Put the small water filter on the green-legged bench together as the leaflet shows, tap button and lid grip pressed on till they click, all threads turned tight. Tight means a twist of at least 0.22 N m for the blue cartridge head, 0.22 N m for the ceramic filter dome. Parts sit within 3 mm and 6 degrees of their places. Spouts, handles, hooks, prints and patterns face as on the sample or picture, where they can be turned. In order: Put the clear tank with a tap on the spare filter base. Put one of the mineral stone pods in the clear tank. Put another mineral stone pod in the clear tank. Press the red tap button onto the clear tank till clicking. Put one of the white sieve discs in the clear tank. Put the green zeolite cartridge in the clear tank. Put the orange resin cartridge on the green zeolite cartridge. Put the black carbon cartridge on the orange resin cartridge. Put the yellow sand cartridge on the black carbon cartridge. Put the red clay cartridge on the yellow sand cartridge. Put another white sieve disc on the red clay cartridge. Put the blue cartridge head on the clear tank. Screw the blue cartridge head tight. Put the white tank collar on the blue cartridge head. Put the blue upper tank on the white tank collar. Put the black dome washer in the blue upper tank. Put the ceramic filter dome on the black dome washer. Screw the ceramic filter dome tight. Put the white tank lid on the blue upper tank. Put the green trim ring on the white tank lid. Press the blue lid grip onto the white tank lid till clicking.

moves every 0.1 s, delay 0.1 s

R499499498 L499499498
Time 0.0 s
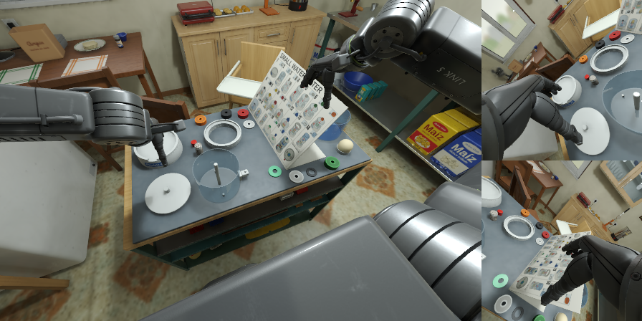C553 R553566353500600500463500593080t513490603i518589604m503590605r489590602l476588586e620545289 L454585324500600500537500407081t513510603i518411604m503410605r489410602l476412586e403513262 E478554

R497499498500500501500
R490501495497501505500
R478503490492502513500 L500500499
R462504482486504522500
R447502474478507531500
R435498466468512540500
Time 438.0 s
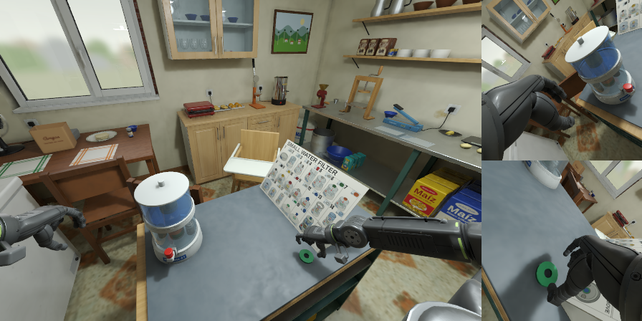C532 R565650341500600500426500567039t513504597i513575598m505536562r492534555l482532550e621560282 L406590310500598519498519402036t512485604i520437605m505436606r492466556l482467550e378551208 E474532

L464551451505498500500
L465553452505498500500
L466552454505498500500
L469547459504498500500
L474540465503498500500
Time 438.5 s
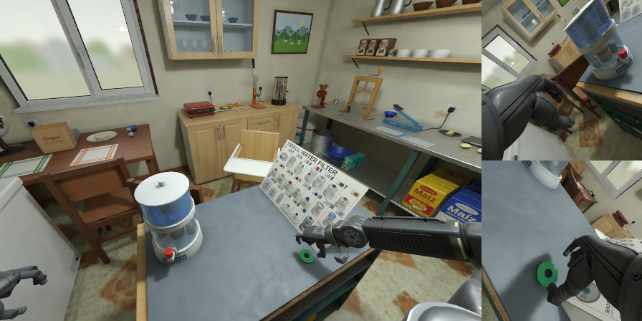C532 R565650341500600500426500567039t513504597i513575598m505536562r492534555l482532550e621560282 L389613290499596528501528404036t512485604i520437605m505436606r492466556l482467550e382558183 E474532

L481530474502499500500
L487521482
L494511490501500500500
hold
L500500498
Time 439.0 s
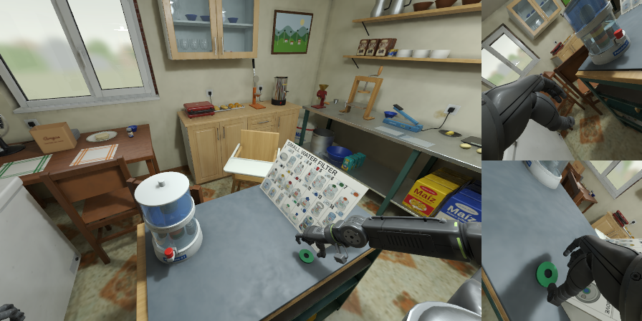C532 R565650341500600500426500567039t513504597i513575598m505536562r492534555l482532550e621560282 L381625279499595531503531405036t512485604i520437605m505436606r492466556l482467550e384559177 E474532

L500499499
hold
hold
hold
hold
R501500499
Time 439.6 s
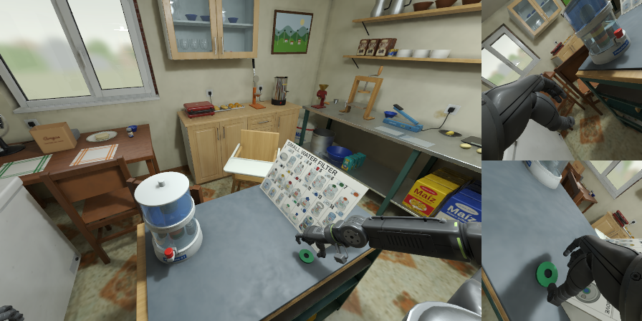C532 R565650341500600500426500567039t513504597i513575598m505536562r492534555l482532550e621560282 L381626279499595531503531405036t512485604i520437605m505436606r492466556l482467550e384559176 E474532

hold
hold
R501502499
R501512500
R502523500501500500500
R502529500
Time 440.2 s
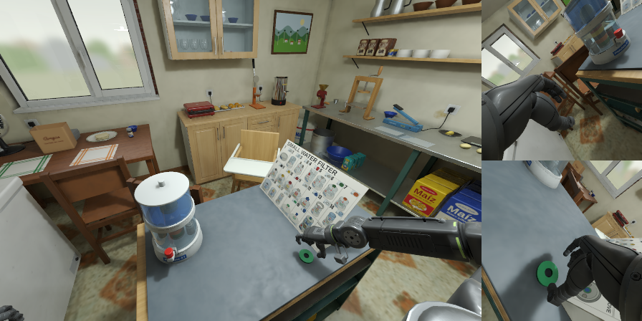C532 R566651341500600500426500567039t513504597i513575598m505536562r492534555l482532550e620560283 L381626279499595531503531405036t512485604i520437605m505436606r492466556l482467550e384559177 E474532

R501528499
R500519499
hold
R501502499
hold
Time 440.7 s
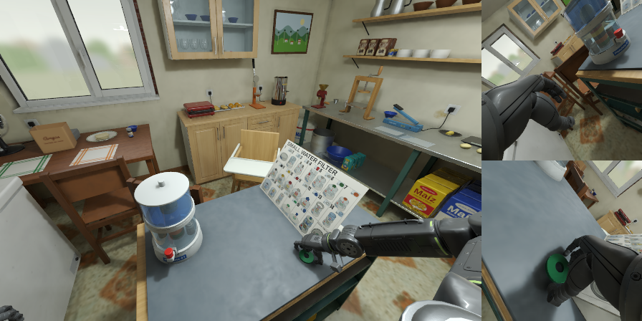C532 R566661341500600500425500567040t513503597i512575598m505536562r492534555l482532550e617562290 L381626279499595531503531405036t512485604i520437605m505436606r492466556l482467550e384559176 E474532

R501501499
hold
hold
R501503499t500503497i500497497
R501505500t500505494i500495494
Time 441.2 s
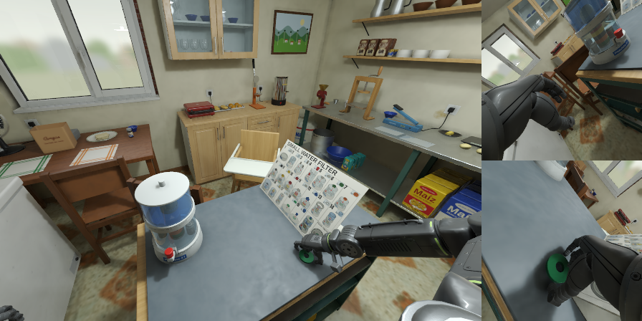C532 R566661341500600501426500567039t512504597i512575598m505536562r492534555l482532550e617562290 L381626279499595531503531405036t512485604i520437605m505436606r492466556l482467550e384559177 E474532

R501505500
R500504500t501505497i501495497
R500502500500500500500t501506499i501495499
Ri501495500
Rt500500501i500499500
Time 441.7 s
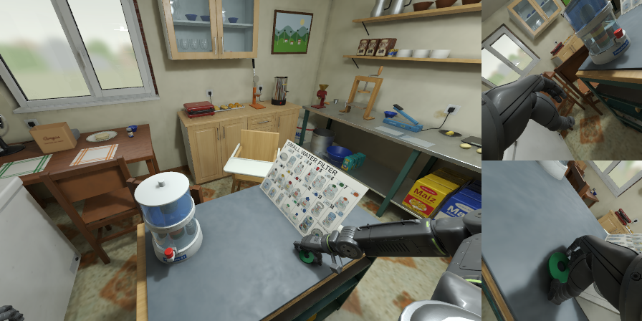C532 R566662341500600500426500567030t513510591i513569592m505536562r492534556l482532550e616562291 L381626279499595531503531405036t512485604i520437605m505436606r492466556l482467550e384559177 E474532

Rt500502500i501496499m500500499r500500499l500500499
Rt500506500i501493499m500500497r500500497l501500498
Rt500507500i501492499
Rt500509499i501491498m500500497l501501498
Rt501510498i501491498m500500497r500500498l501500498
Rr500500498
Rm500500497r500500498l500500498
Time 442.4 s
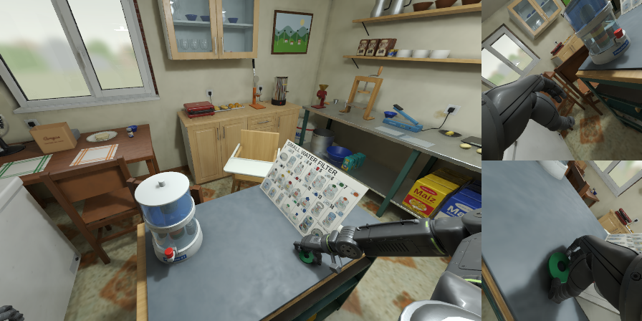C532 R566663341500600500426500567028t513511591i513568591m505537558r492534552l483533547e616562292 L381626279499595531503531405036t512485604i520437605m505436606r492466556l482467550e384559177 E474532

hold
Rt500508499m500500498r500500498l500500498
Rm500500498r500500498l500500498
hold
R501498499
R501495499m500501499r500501499l500501499
R501492500
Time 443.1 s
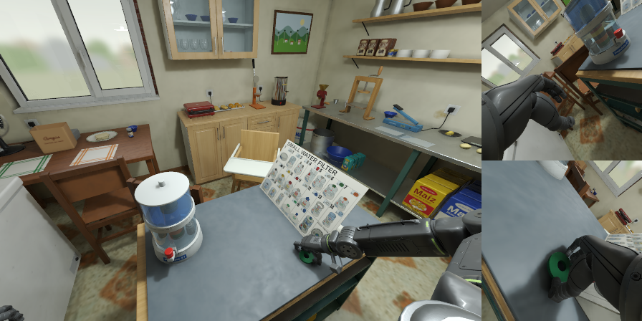C532 R566662341500600500426500567028t513512591i513568591m505537554r492533549l482533544e616562291 L381626279499595531503531405036t512485604i520437605m505436606r492466556l482467550e384559177 E474532

R500489499
R500486499
R500486499r499501499l500501499
R500489499
hold
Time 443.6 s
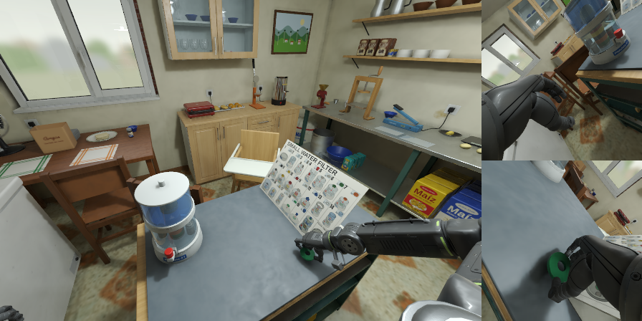C532 R566657341500600500426500567028t513512591i513568591m505538553r492535548l482534543e618561288 L381626279499595531503531405036t512485604i520437605m505436606r492466556l482467550e384559176 E474532

hold
hold
R494491500
R486481501
R475467503
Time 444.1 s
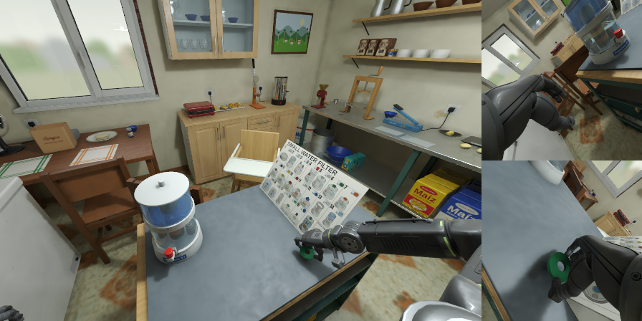C532 R565655341500600500426500567028t513512591i513568591m505538553r491535547l482535542e619561287 L381626279499595531503531405036t512485604i520437605m505436606r492466556l482467550e384559176 E474532

R466456504
R458447505
R453440505
R451437506
R450436506
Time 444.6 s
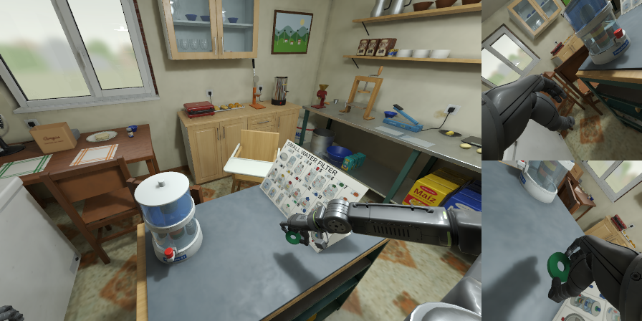C532 R548634344500600500426500567028t513512591i513568591m505538553r491535547l482535542e619559286 L381626279499595531503531405036t512485604i520437605m505436606r492466556l482467550e384559177 E474532

R450437505
R449438505
R448439505
R446440506
R443443506
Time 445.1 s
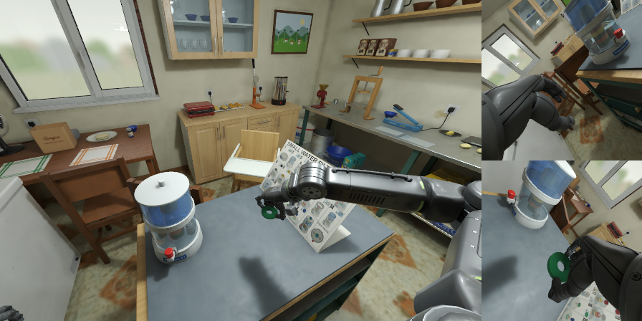C532 R525607347500600500426500567028t513512591i513568591m505538553r491535547l482535542e612557298 L381626279499595531503531405036t512485604i520437605m505436606r492466556l482467550e384559176 E474532

R441446507
R438450507e447475542
R435453507
R431458507
R428465507
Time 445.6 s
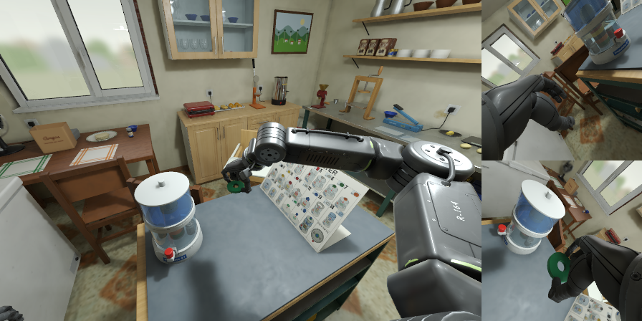C532 R498584351501600500426501567028t513512591i513568591m505538553r491535547l482535542e592548316 L381626279499595531503531405036t512485604i520437605m505436606r492466556l482467550e384559176 E474532

R426473508
R424480509e425483518
R422485509e421487512
R423490509e422491505
R429502509e428499500
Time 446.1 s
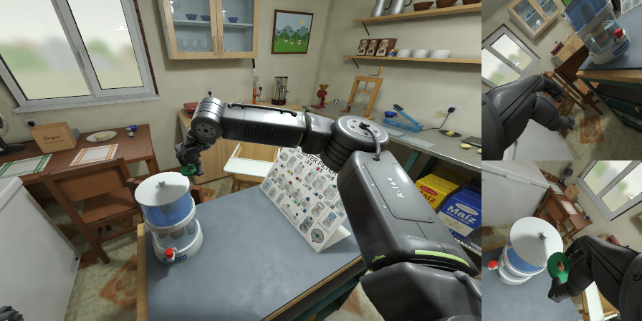C532 R465574355501600499426501567028t513512591i513568591m505538553r491535547l482535542e560539327 L381626279499595531503531405036t512485604i520437605m505436606r492466556l482467550e385559176 E474532

R439513508
R460523505
R480526503
R495520502
hold
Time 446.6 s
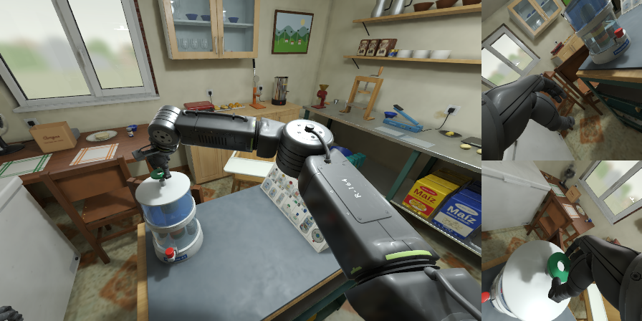C532 R444580357501600500426501567028t513512591i513568591m505538553r491535547l482535542e537541327 L381626279499595531503531405036t512485604i520437605m505436606r492466556l482467550e385559176 E474532

R502503500500500501500
hold
hold
hold
hold
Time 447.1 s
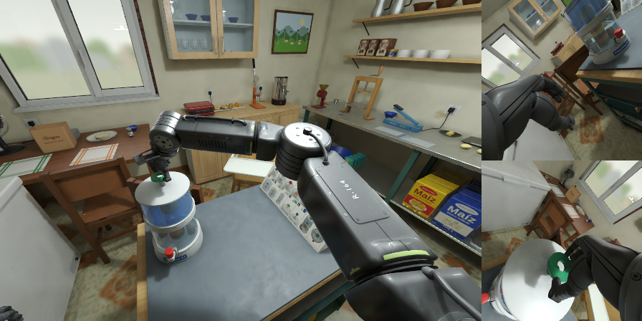C532 R444582357500600500426500567028t513512591i513568591m505538553r491535547l482535542e536542327 L381626279499595531503531405036t512485604i520437605m505436606r492466556l482467550e385559176 E474532

R503499500
R503499500
R503499500
hold
hold
hold
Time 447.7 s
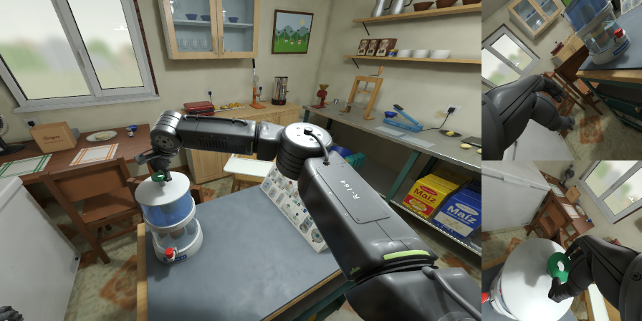C532 R444582358500600500426500567028t513512591i513568591m505538553r491535547l482535542e536542327 L381625279499595531503531405036t512485604i520437605m505436606r492466556l482467550e385559176 E474532

R502501499
R501503499
R501505499
R501506499
R501506499
R502506499
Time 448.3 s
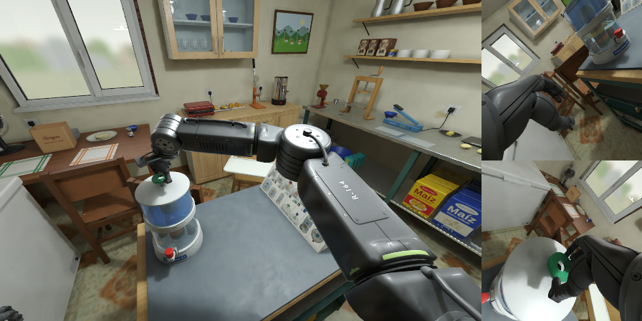C532 R444584357500600500426500567028t513512591i513568591m505538553r491535547l482535542e536543327 L381625279499595531503531405036t512485604i520437605m505436606r492466556l482467550e385559176 E474532

R502506500
R502506500
R501507500
R501507499
R502507499
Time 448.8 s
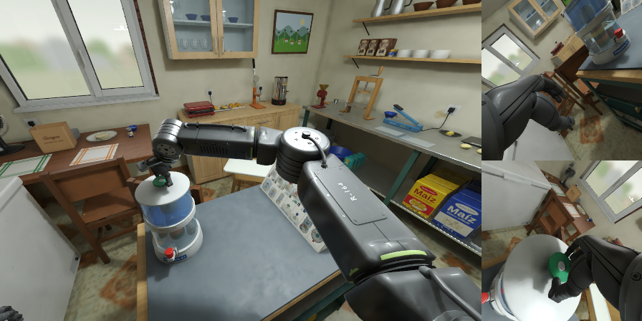C532 R444587358500600500426500567028t513512591i513568591m505538553r491535547l482535542e536545328 L381625279499595531503531405036t512485604i520437605m505436606r492466556l482467550e385559176 E474532

R502506499
R502504500
hold
hold
hold
Rt501505499i501494499r500501500
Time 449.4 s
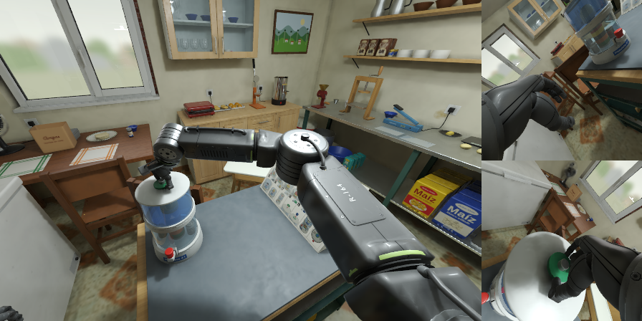C532 R444589358500600500426500567028t513512591i513568591m505538553r491535547l482535542e536546328 L381625279499595531503531405036t512485604i520437605m505436606r492466556l482467550e385559176 E474532

R502500499t500501500i500498500r500501500
Rt500499500i500501500r500499500
Rt499498500i500501500r500499500
Rt499498500i500502501
Rt500497502i500502503
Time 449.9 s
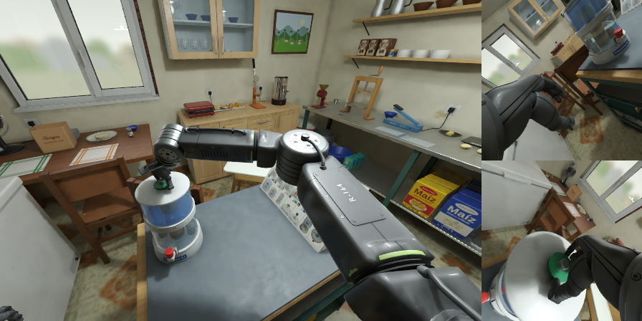C532 R444589358500600500426500567031t513510591i513570591m505538553r491535547l482535542e536546328 L381625279499595531503531405036t512485604i520437605m505436606r492466556l482467550e385559176 E474532

Rt500494506i500506507m500499502r500500502l500500501
Rt500495505i500504505m500500505r500500503l500499502
Ri500505504m500499506r500499503l501498505
Rt500498501i500504502m500500506r500499505l500499503
Rt500498501i500504502m500500504
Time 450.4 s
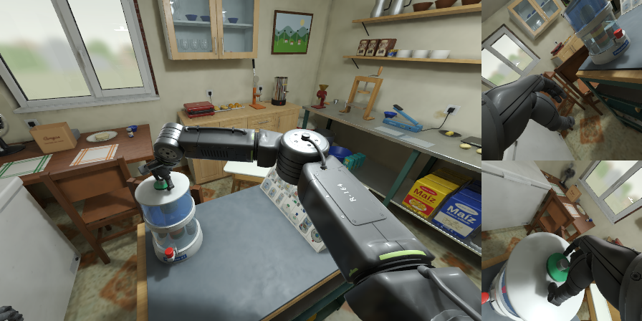C532 R444588358499600500426499567038t513504596i513574597m505537558r492534550l482533546e536546328 L381625279499595531503531405036t512485604i520437605m505436606r492466556l482467550e385559177 E474532

Rm500500503r500500503l500500501
R501503500r500500502
Ri500503501l501500501
R502499500r500500502l500500501
R502487501l500500501e499491498
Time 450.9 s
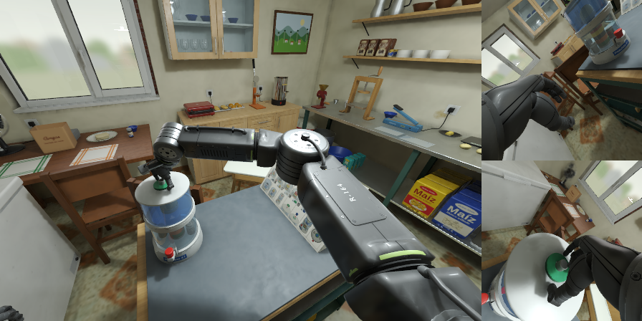C532 R444588358499600500426499567040t512503597i513576599m505536562r492533555l482533547e536546328 L381626279499595531503531405036t512485604i520437605m505436606r492466556l482467550e385559177 E474532

R509476504500501500500i500502500l500500501
R530474514500505501500t500501500i500499499l500500501
R552481524499509502500i500498499l500500501
R568490532499512502500i500498499e553499503
R575496536499513502500l501500501e556501500
